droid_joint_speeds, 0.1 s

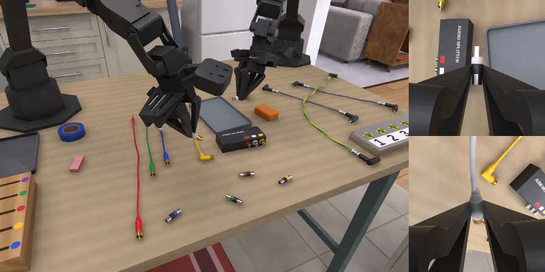R joints 25 23 85 17 62 -13, 488 -214 98, 7 32 -95, -53 81 23, 10. L joints 53 36 64 8 53 125, 408 -32 96, 17 -42 -89, -94 19 -27, 9. Camera 871 -412 385, -71 42 -57, 51 86 1

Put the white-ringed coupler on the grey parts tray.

[0.15, -0.02, 0.24, -0.85, -0.61, 1.69, 1.00, 0.08, 0.00, -0.14, 0.18, 0.52, -0.06, 1.00]
